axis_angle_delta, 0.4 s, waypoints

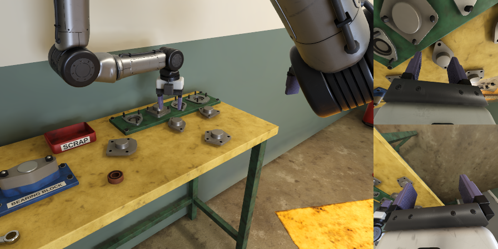R 517 21 1081, 0 0 -100, 0 -100 0, 94. L 274 409 927, 0 0 -100, 91 -41 0, 58. Base. Camera 21 -449 1323, 31 83 -47, 94 -34 2

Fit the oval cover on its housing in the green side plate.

right position: 0.0 0.0 0.0
left position: 1.3 -3.6 -0.4; rotation: 0.00 0.00 -1.00 3.0
base: 0.0 0.0 0.0
